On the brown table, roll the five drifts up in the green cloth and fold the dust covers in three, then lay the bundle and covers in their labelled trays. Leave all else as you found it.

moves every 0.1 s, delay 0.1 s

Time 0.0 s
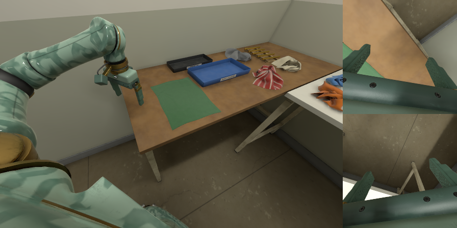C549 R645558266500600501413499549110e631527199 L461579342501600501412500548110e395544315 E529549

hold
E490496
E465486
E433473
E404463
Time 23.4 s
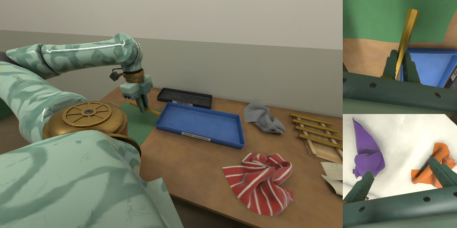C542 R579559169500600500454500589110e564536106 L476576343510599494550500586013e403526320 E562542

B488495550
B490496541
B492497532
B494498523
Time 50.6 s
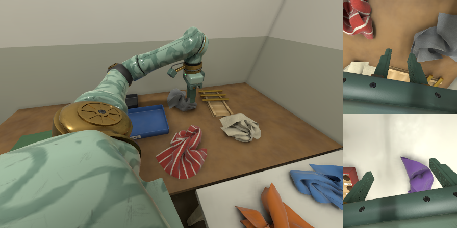C542 R579559169500600501454500589110e563536106 L526573359508600501483500599032e454546358 E562542

B508502468
B506501478
B503501489
hold
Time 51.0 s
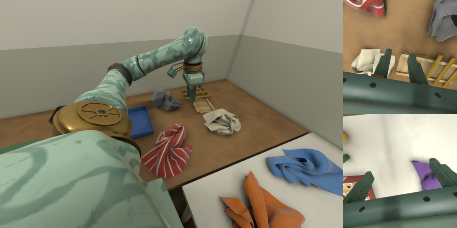C542 R579559169500600501454500589110e563536106 L526573359508600501483500599032e454546358 E562542

hold
hold
hold
L502500504
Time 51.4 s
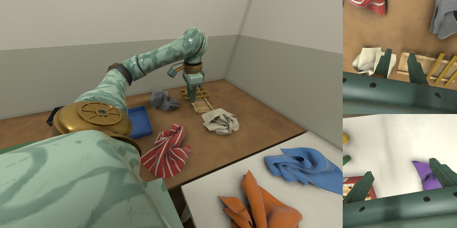C542 R579559169500600500454500589110e564536106 L526573359508600501483500599032e454546358 E562542

L504501510
L507503518
L511505526
L515506535
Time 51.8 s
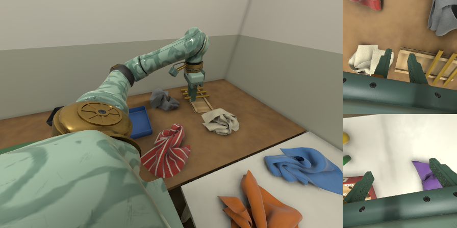C542 R579559169500600500454500589110e564536106 L528574364508600501483500599032e456547359 E562542

L518507540501499500500
L519508542
L519508542
L518509542501499499500e533507498
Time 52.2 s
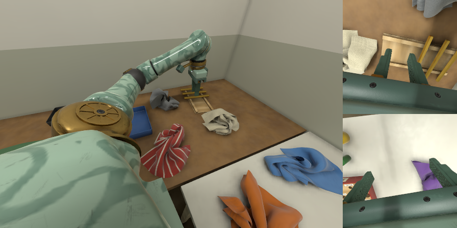C542 R579559169500600500454500589110e564536106 L536577380508600501482501598032e467551359 E562542

L517511540
L513517529
L508523517
L503519508
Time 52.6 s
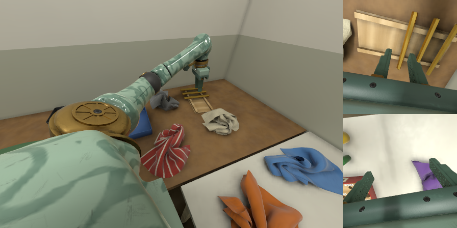C542 R579559169500600500454500589110e564536106 L543583396508600500482501598032e482554358 E562542

L501512502
L500506500
hold
hold
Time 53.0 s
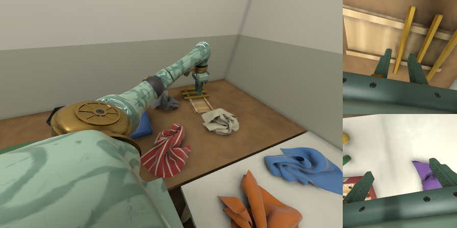C542 R579559169500600500454500589110e564536106 L544590399508600502481500598032e483558357 E562542

hold
L499502501
L500506502
L500511503
L500515503500500500496
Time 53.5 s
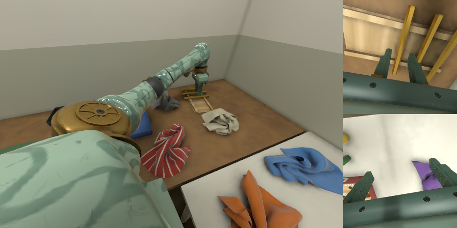C542 R579559169500600500454500589110e564536106 L544591399509600502481500598032e484558357 E562542

L500514502
L500510501
L500506500
L500503500
